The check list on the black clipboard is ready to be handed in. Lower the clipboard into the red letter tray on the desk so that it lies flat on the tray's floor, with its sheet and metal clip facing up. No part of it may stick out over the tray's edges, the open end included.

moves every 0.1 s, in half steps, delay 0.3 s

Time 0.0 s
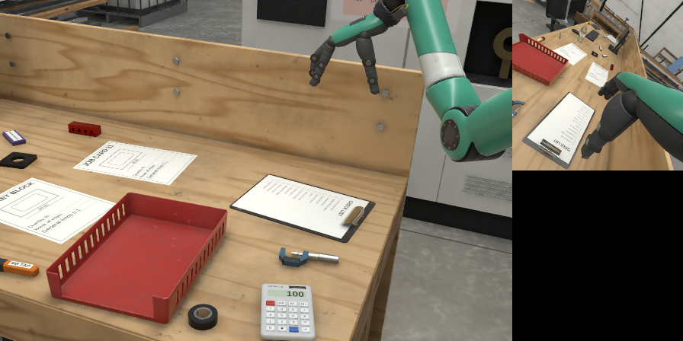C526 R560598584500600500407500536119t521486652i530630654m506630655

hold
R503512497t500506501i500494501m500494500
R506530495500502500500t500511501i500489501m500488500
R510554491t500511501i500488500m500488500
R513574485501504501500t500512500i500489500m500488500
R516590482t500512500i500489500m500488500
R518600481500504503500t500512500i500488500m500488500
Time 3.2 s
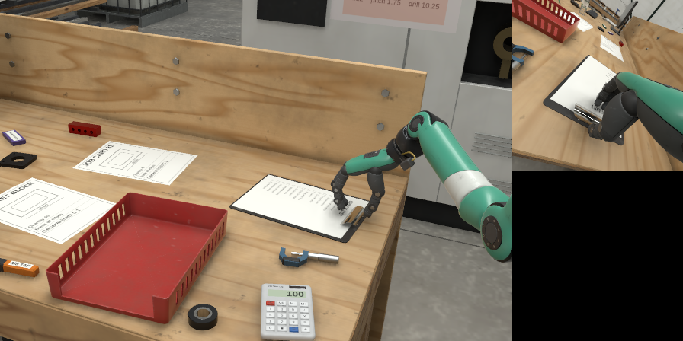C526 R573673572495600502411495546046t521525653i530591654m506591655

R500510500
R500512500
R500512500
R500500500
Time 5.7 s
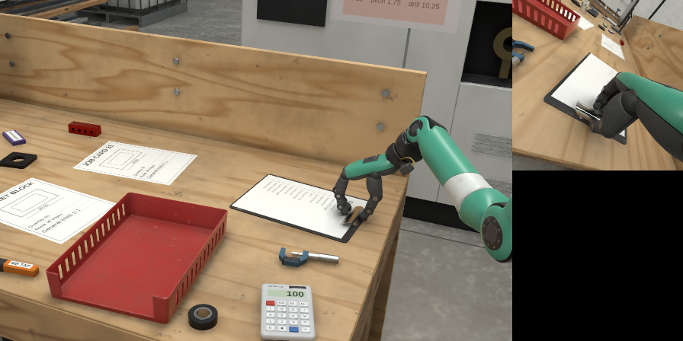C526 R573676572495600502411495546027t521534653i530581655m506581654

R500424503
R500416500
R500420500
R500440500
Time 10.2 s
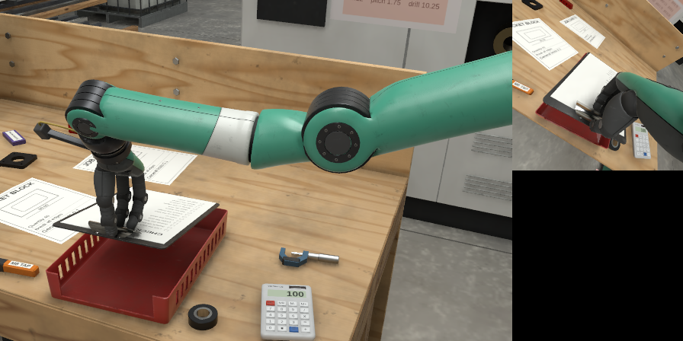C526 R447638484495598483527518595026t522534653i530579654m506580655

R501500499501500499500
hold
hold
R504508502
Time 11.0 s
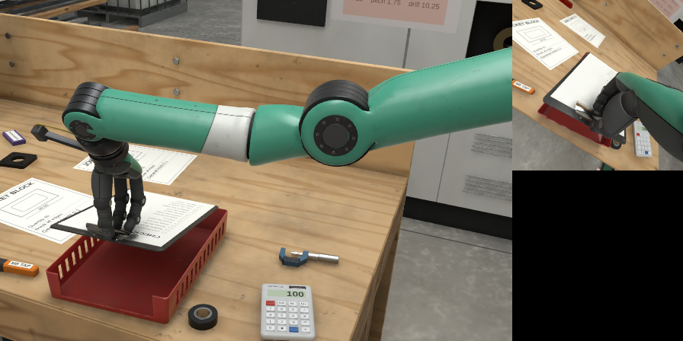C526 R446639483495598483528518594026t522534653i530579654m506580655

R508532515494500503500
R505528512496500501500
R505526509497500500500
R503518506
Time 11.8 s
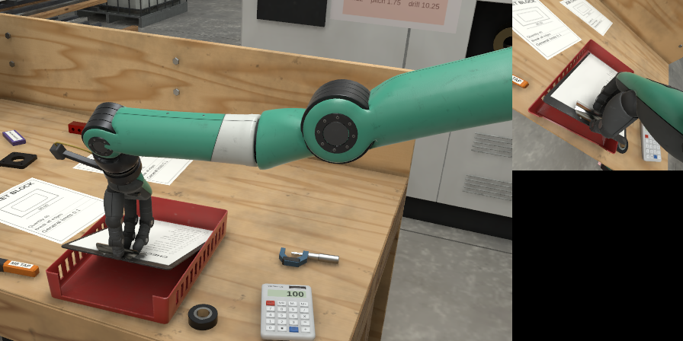C526 R449652487494596474527526593026t522534653i530579654m506580655

R498530486515502505500m500490497
R498534486517502506500
R499536487517502506500
R499534490515502508500
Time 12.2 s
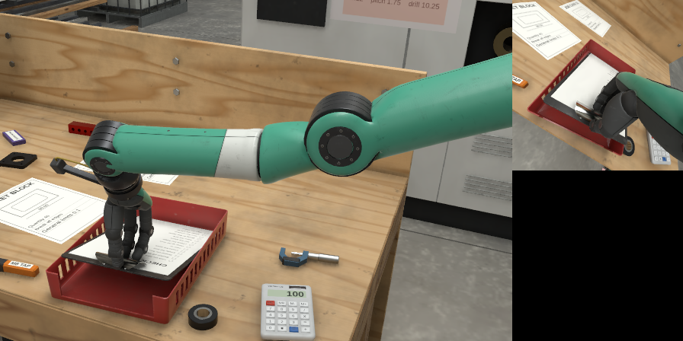C526 R449657486491598480527522594025t522534653i530579654m506580654

R500534492515502508500
R502530493512502508500
R500528492511500509500
R500524494510500508500
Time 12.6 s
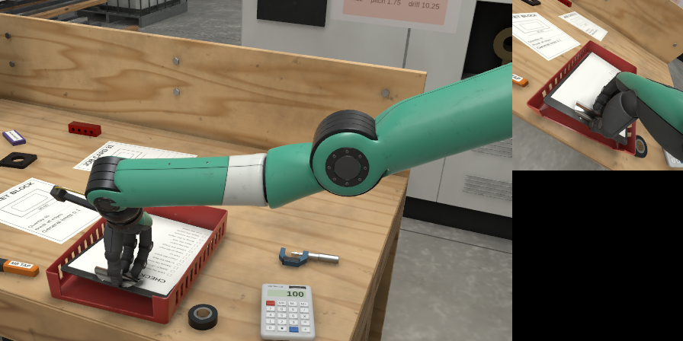C526 R448666484486599494527510596024t522534653i530579654m506579654

R500520497507502507500
R500518497505502506500t503530490m500493498
R500516497504500507500
R499510499503500506500
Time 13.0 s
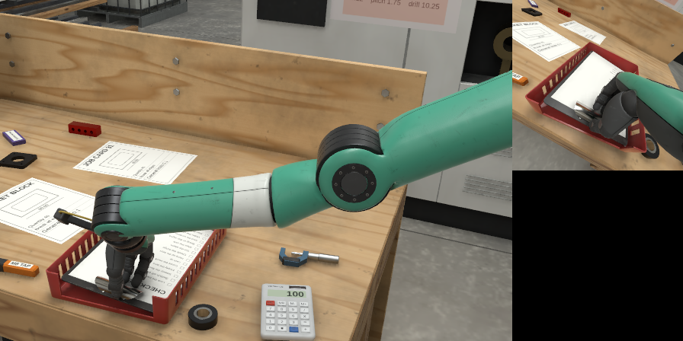C526 R448671483482598503527503596024t523534653i530578654m506578654

R500510500501502504500
R497504500
R497502500498500504500
hold
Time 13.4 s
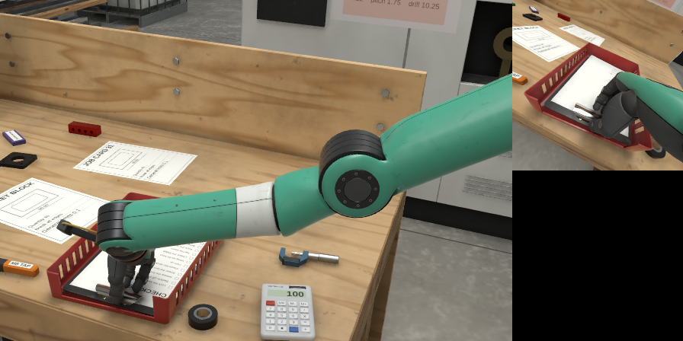C526 R449674482479598506527499596024t523534653i530578654m505578653

hold
R499502501
Rt501530490m501494500
R499502501497500503500t500516496i500492498m500497500
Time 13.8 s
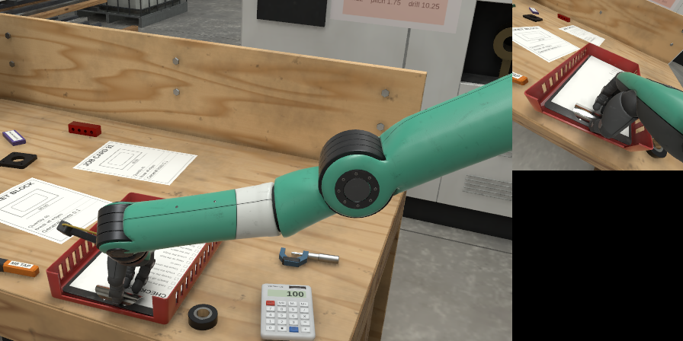C526 R449674482479598507527499596024t523534653i530578654m505578653

R497500500t501500500i500499500m500499500
R497498500t500499500i500501500m500501500
R500496500t500499500i500502500m500502500
R503488500t500499500i500502500m500502500
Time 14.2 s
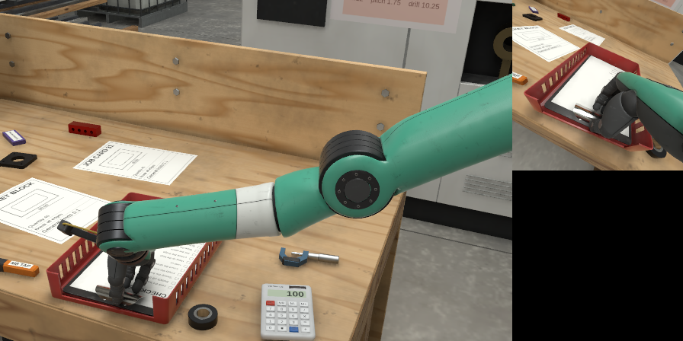C526 R449674482479598506527500596025t523533654i530579654m505578653

R504478499t500498500i500503500m500503500
R507462496t500497500i500504500m500503500
R513444496t499498500i500504500m500503501
R519430497t499500500m500503501
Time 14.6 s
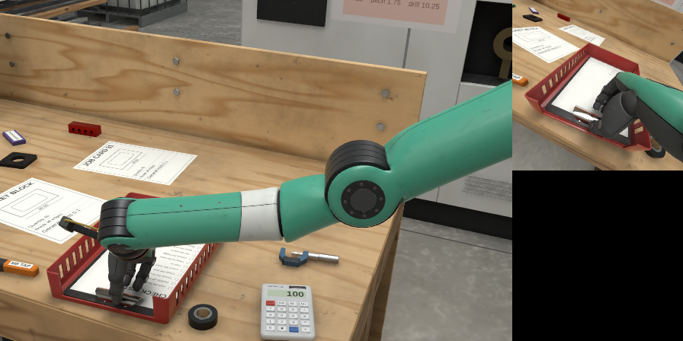C526 R449672482478597505527501596029t523531654i530581655m505581653

R522418494
R522426494
R519444494
R511466498
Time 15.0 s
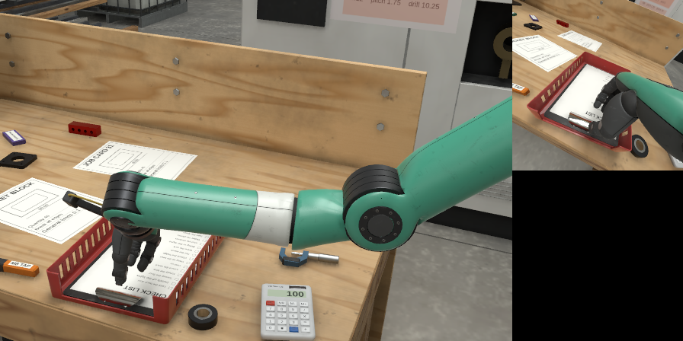C526 R452659482477597505527501596035t522529654i530585655m505585654

R504486499
hold
R500500500
hold
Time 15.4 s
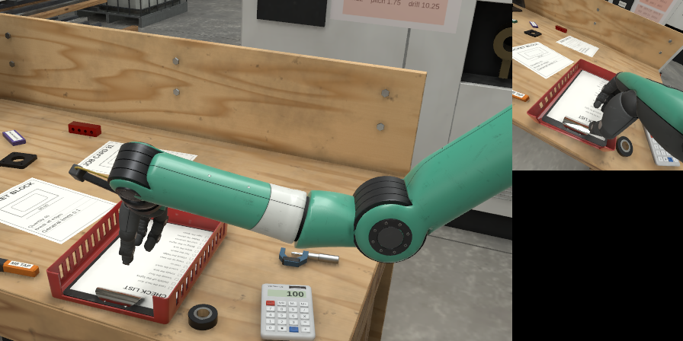C526 R455648480477597505527501596035t522530654i530585655m505585654

R504492499t499496499i500505500m500505500
R513476496t499490499i500511500m500511500
R523462493t500485500i500515500m500515500
R536450489t500483500i500516500m500517500
R539452486t500483500i500517500m500517500
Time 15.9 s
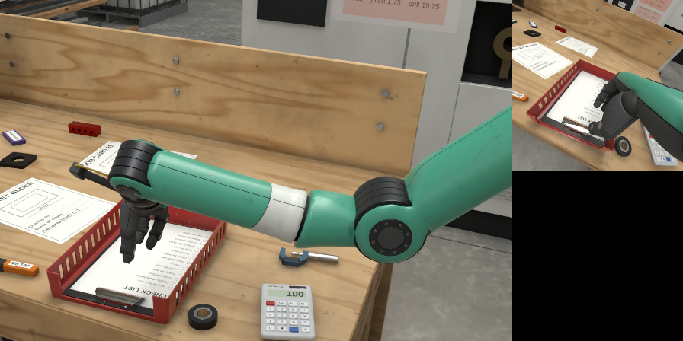C526 R456647480478597505527501596040t522528653i530588655m505588654

R532464487t500483500i500517500m500517500
R520480492t501486501i500516500m501517500
Rt501486500i500515499m501517500
R500498500t500487498i500511499m500512500
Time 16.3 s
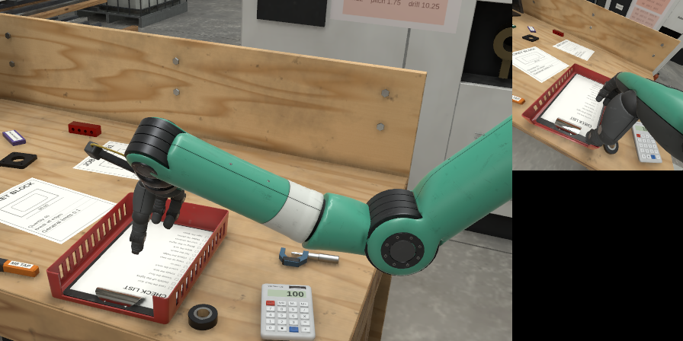C526 R464637478477597505527501596082t521507653i530610655m505610654

Ri500506499
hold
hold
hold
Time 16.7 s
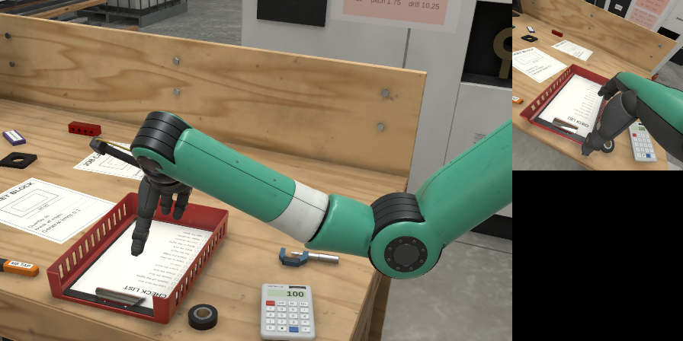C526 R465635477477597505527501596117t522490653i530628654m506628655

hold
hold
hold
hold
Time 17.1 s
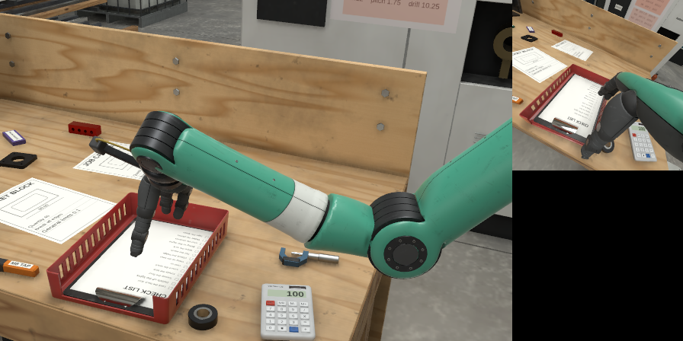C526 R465635477478597505527501596119t521486652i530630654m506630655

hold
hold
hold
hold
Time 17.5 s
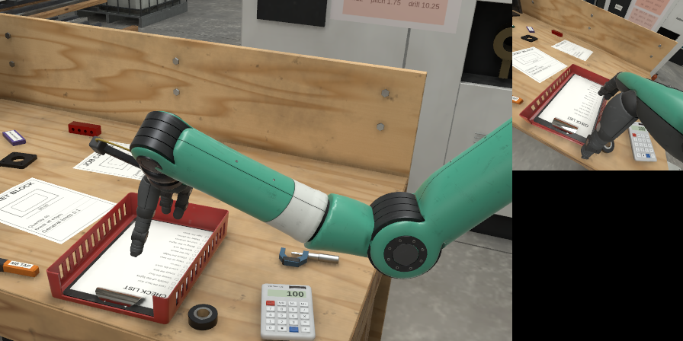C526 R465635477478597505527501596119t521486652i530630654m506630655

done
